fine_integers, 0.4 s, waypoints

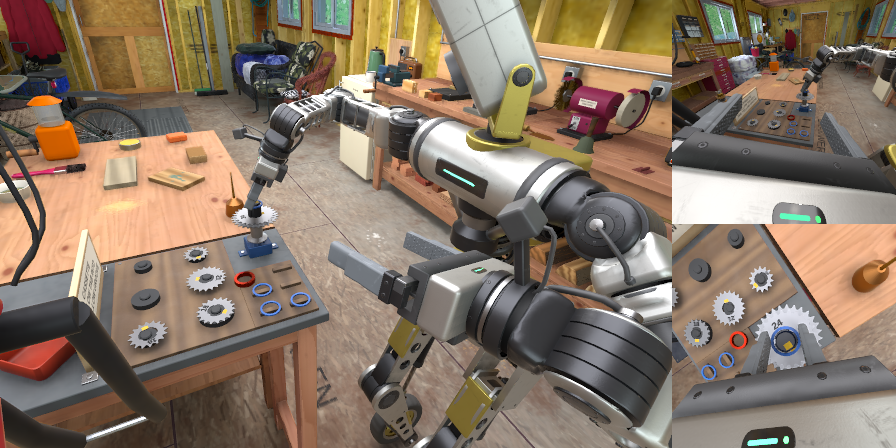R 380 -372 141, 41 -19 -89, -41 -91 0, 39. L 374 155 324, 23 -97 -7, -94 -20 -27, 110. Base. Camera 573 421 549, -41 -76 -51, -89 46 2
38006,-37154,14061,28985,-6188,6887,3924,37432,15453,32437,13126,-13723,15278,11000,0,0,0

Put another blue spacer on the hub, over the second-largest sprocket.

38024,-37154,11676,28989,-6182,6905,3532,37429,15470,32446,13126,-13721,15277,11000,-19,0,-1
